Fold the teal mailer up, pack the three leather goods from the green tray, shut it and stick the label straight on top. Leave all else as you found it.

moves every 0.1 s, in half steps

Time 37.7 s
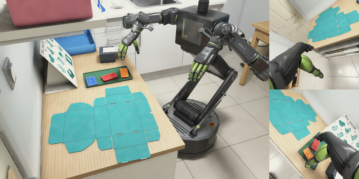C536 R490658555500600500421501439096t515488623i521606624m504606625r487607622l472604602e486636639 L574648482500600500579500561096t515512623i521394624m504394625r487393622l472396602e652646485

R500498502 L500498502
R500494502 L500494502
R502482502e500486500 L500482504e500486500
R502468504e500470502 L502468504e502468500
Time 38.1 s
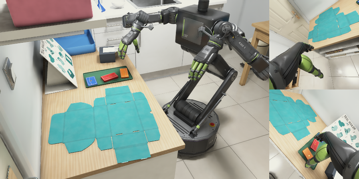C536 R490656555501600500421501439096t515488623i521606624m504606625r487607622l472604602e486635638 L574645482500600500579500561096t515512623i521394624m504394625r487393622l472396602e652645484

R500456504e500460500 L502456502e498460500
R500448504e500454498 L500446502e490458497
R500448502e500452498 L500446502e494456498
R502456502e500458500 L500456504e498460500
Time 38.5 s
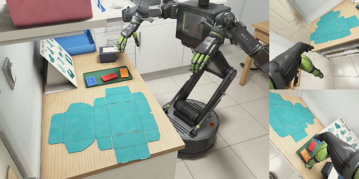C536 R490645555500600501421501439096t515488623i521606624m504606625r487607622l472604602e486625638 L574635482500600500579500561096t515512623i521394624m504394625r487393622l472396602e651635484

R502460502e500462500 L502460504e502460500
R502460502e500462500 L502460504e500462500
R502462504e500464500 L500460504e498464500
R500460504e500462500 L500458502e500460500
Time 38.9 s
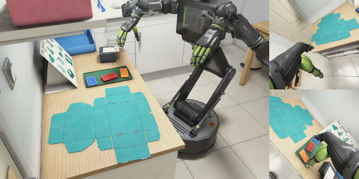C536 R490637555500600501421501439096t515488623i521606624m504606625r487607622l472604602e486616638 L574626482500600500579500561096t515512623i521394624m504394625r487393622l472396602e651627484

R500460502e500462500 L500460502e502460500
R500460502e500462500 L502460504e500464500
R502464504e500464500 L502462504e500464500
R502474504e500470502 L500472504e506468502
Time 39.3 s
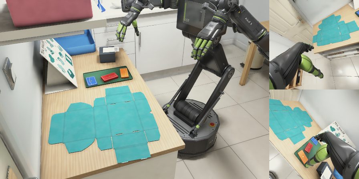C536 R490629555500600501421501439096t515488623i521606624m504606625r487607622l472604602e486608638 L574618482500600500579500561096t515512623i521394624m504394625r487393622l472396602e652618484

R500486504e500484502 L500486502e508480503
hold
hold
hold
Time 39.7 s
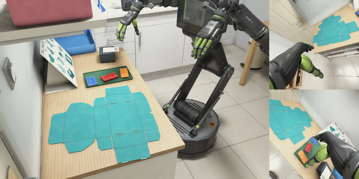C536 R490628555501600501421501439096t515488623i521606624m504606625r487607622l472604602e486606639 L574618482500600500579500561096t515512623i521394624m504394625r487393622l472396602e653615485

hold
hold
B501504498
R502498502 B504510495
B508518491
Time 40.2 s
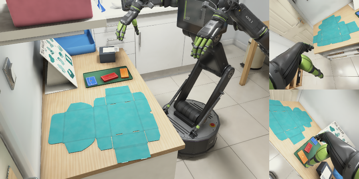C536 R490628555501600500420501439096t515488623i521606624m504606625r487607622l472604602e487606638 L574617482500600500579500561096t515512623i521394624m504394625r487393622l472396602e652615482

B511526487
B514534483
B517540480
B519545477
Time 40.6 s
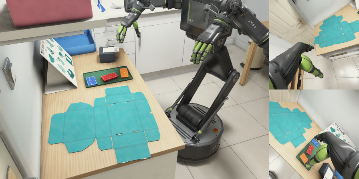C536 R491628545501600500417501444096t515488623i521606624m504606625r487607622l472604602e492606628 L571617468500600500582500557096t515512623i521394624m504394625r487393622l472396602e650615465

B521549474
B523553472
L502498502 B524556471
B525558470
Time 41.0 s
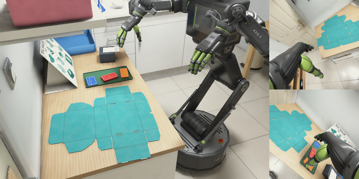C536 R492628530501600500413501451096t515488623i521606624m504606625r487607622l472604602e500606613 L565617446500600500587500549096t515512623i521394624m504394625r487393622l472396602e643615437

B525558470
B525558470
B525557471
B524554472
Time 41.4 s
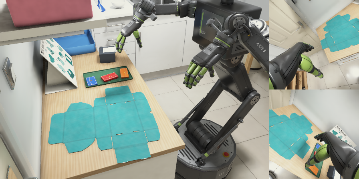C536 R492628513501600501409501459096t515488623i521606624m504606625r487607622l472604602e507606596 L556618423500600500591500541096t515512623i521394624m504394625r487393622l472396602e633615407

B522551474
R500498506 B520547476
B517541478
B515535482
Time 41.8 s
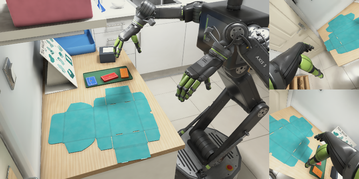C536 R490628501501600501406501465096t515488623i521606624m504606625r487607622l472604602e512606582 L548618407500600500594500535096t515512623i521394624m504394625r487393622l472396602e623615384

B512529485
B509522489
B506514493
B502506497
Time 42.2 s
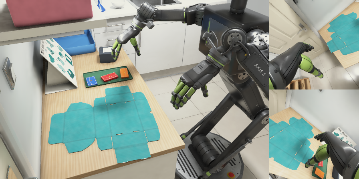C536 R488628493501600501405501470096t515488623i521606624m504606625r487607622l472604602e513606574 L543618396500600501595500531096t515512623i521394624m504394625r487393622l472396602e617615372

hold
hold
hold
hold
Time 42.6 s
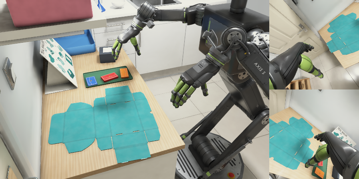C536 R489628495501600500405501470096t515488623i521606624m504606625r487607622l472604602e513606574 L543617398500600500595500530096t515512623i521394624m504394625r487393622l472396602e617615372

hold
hold
hold
hold
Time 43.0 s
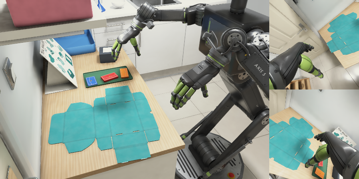C536 R489628494501600500405501470096t515488623i521606624m504606625r487607622l472604602e513606574 L543618397500600500595500531096t515512623i521394624m504394625r487393622l472396602e618615372

hold
hold
Lt511493502i500495498m500498500
Lt543468499i502485493m500490498r500495498l499499499
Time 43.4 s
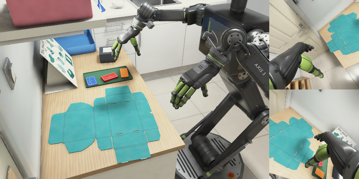C536 R489628494501600500405501470096t515488623i521606624m504606625r487607622l472604602e513606574 L543617397500600500595500531096t518511624i521393624m504393625r487393622l472396602e618615372

Lt558437483i504471481m500476494r498486495l496494496
Lt542416463i505472479m500462483r496473485l492487490
Lt498417454i504477479m500467481r496471481l491485487
Lt482448469i502488488m500482485l493488488
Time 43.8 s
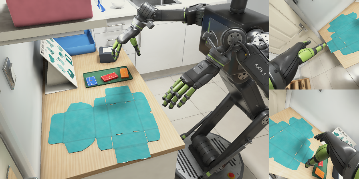C536 R489628494501600500405501470096t515488623i521606624m504606625r487607622l472604602e513606574 L543617397500600500595500531048t577421590i526363604m504354610r484366607l465385595e618615372

Lt482477486m501494493r499490491
Lt491493496i500498497m501497496r499496495l497496495
Lt494497499i500499499m500498498l498497496
R502498502 Ll499497496
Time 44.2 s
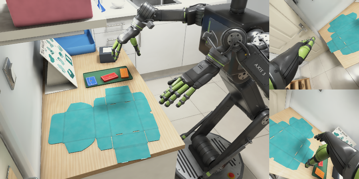C536 R489628494501600500405501470096t515488623i521606624m504606625r487607622l472604602e513606574 L543617397500600500595500531030t557398576i526358600m505347602r482356598l461381590e618615372

R506502498496500496500 Li500498497
R511504493491502491500 Lt500499499
R515508489487504487500e502508504 Li500499499
R521510486483506483500e502508504 Li500500499
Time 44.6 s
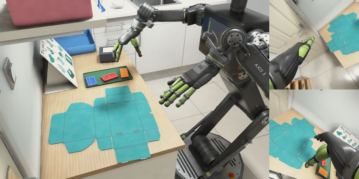C536 R491629492507600495404505471096t515488623i521606624m504606625r487607622l472604602e514607574 L543617397500600500595500530029t556396575i526358600m504347602r482355597l461381590e618615372

R526512480478508476500e502512502 Li500499499
R532512476474510470500e502512502 Lt501500500i500499498
R536508473471514466500e503514508
R541508469467518459500e504516504 Lt499500500i500498497
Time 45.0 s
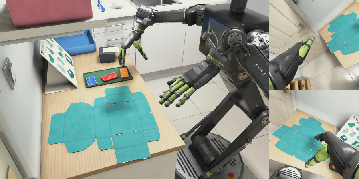C536 R497632486524595479405519476096t515488623i521606624m504606625r487607622l472604602e514609575 L543617397500600500595500531029t557397575i526358599m504347602r482355597l461381590e617615372

R545502467466520451500e505522508 Lt497499500i501497497
R549496466464522443500e505522506
R549486464463526437500e507526511 Lt499499500
R547476466464530429500e507526509 Lt501500500i500499498
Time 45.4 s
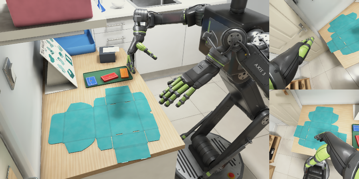C536 R510630476554565446418555483096t515488623i521606624m504606625r487607622l472604602e515614577 L543617397500600500595500531030t555396575i527356597m504347602r482355597l461380589e618615372

R543464469464534421500e509528511 Li500500499
R536456473467536413500e511530513 Lt501500500i500501500
R526448476470538405500e513532515 Lt502501500
R511440483472538397500e513532513 Lt499500500
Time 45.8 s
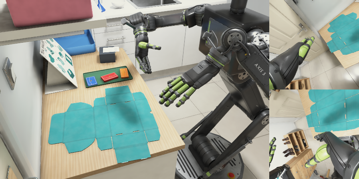C536 R517621469562516423456588482096t515488623i521606624m504606625r487607622l472604602e518621580 L543617397500600500595500531030t556396574i527357596m504347602r482355597l461380589e617615372

R495434490475538390500e515532515
R480434498477536382500e517532515 Ll499497497
R463438507480532374500e519532516
R445444516479528368500e519532516 Lt501500500
